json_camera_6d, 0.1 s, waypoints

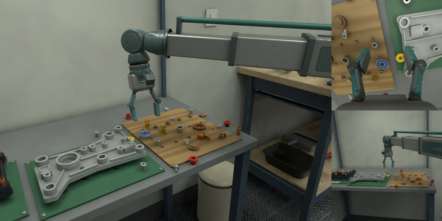R -63 13 837, 11 97 23, -91 20 -36, 64. Base. Camera 464, -1 -92 -38
{"arm": {"position": [-0.063, 0.013, 0.837], "rotation": [0.394, 0.170, -0.903, -0.912, 0.195, -0.361], "gripper": 0.064}, "base": [0.000, 0.000, 0.000]}

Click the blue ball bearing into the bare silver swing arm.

{"arm": {"position": [-0.079, 0.045, 0.927], "rotation": [0.275, 0.324, -0.905, -0.961, 0.125, -0.247], "gripper": 0.064}, "base": [0.000, 0.000, 0.000]}
